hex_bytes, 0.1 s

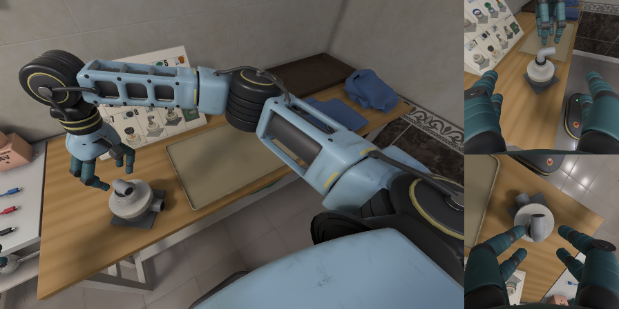R -277 373 238, -7 99 -14, -53 -15 -84, 42, tips 19 -29 131, 19 29 131, -19 29 131, -19 -30 131. L -429 340 103, 60 47 64, 73 0 -68, 112, tips 19 66 131, 19 -66 131, -19 -66 131, -19 66 131. Base. Head -32 52. Camera 1388, 0 78 62, 100 0 0

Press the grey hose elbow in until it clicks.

8037F98028207F3805A0C800800800800800800800800800800800800800800800800800800000800800800800800800800800800800800800800800800800800
